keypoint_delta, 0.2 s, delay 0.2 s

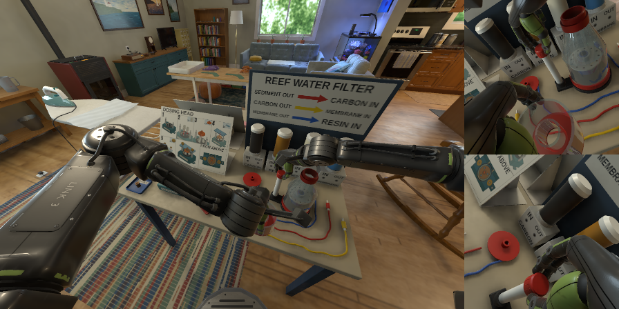R 188 453 399, 0 100 0, -26 0 97, 25, tips 16 28 124, 24 67 126, 6 68 126, -10 43 56, -22 42 51. L 88 449 230, 16 99 -3, -24 1 -97, 84, tips 15 1 124, 24 -98 126, 6 -98 125, -10 -43 56, -22 -42 51. Base. Head 0 42. Camera 628, -1 67 75, 100 1 0

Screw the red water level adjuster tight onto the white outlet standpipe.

R499499500475501519526501486t501511497i499492498m500492498r500499500l501500500 L500500500503500514496500485t500485501i500508502m500506500r499500501l501500500 B500500500
